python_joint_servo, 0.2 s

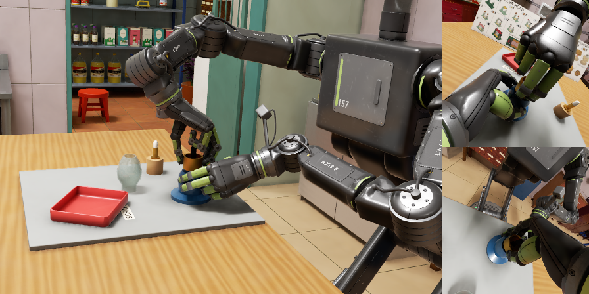R joints 100 18 -110 61 -40 97 63, 480 -98 99, 0 0 -100, -91 41 0, 34, tips 16 22 124, 24 71 125, 5 72 125, -10 43 56, -22 42 51. L joints 53 24 -81 115 -3 -63 140, 477 -88 54, 30 -82 -49, -94 -34 0, 52, tips 15 -13 124, 24 -81 125, 6 -79 125, -10 -43 56, -22 -42 51. Torso joints 372. Base. Camera 1033 852 459, -52 -80 -29, -85 53 7
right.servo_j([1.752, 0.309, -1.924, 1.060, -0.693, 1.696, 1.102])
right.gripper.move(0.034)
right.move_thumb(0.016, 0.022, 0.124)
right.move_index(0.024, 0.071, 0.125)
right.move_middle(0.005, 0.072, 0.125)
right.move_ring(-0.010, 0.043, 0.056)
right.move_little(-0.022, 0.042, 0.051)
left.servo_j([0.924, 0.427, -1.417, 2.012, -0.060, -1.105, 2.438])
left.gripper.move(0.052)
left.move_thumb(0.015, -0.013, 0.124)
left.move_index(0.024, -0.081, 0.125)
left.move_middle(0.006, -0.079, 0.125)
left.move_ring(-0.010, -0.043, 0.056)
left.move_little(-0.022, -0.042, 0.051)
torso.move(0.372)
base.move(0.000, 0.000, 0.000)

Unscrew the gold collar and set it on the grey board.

right.servo_j([1.742, 0.181, -1.920, 0.972, -0.827, 1.906, 0.731])
right.gripper.move(0.019)
right.move_thumb(0.018, 0.058, 0.111)
right.move_index(0.022, 0.053, 0.120)
right.move_middle(0.005, 0.053, 0.118)
right.move_ring(-0.011, 0.042, 0.057)
right.move_little(-0.021, 0.042, 0.051)
left.servo_j([0.925, 0.429, -1.417, 2.012, -0.055, -1.101, 2.438])
left.gripper.move(0.037)
left.move_thumb(0.019, -0.051, 0.113)
left.move_index(0.023, -0.063, 0.123)
left.move_middle(0.005, -0.063, 0.120)
